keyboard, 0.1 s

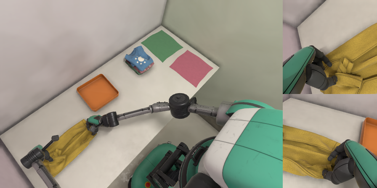R -196 965 252, -25 88 -40, -71 12 70, 15, tips 15 26 125, 15 68 126, 6 44 74, -10 40 66, -22 39 59. L -384 945 106, 21 95 -22, 77 -30 -56, 15, tips 15 -26 125, 15 -68 125, 7 -44 74, -10 -40 66, -21 -39 60. Base. Camera 992, 9 88 46, 100 -10 0

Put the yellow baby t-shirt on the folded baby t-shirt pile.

R> r3 w1 L> a3 r1 w3 i1 j1 x1
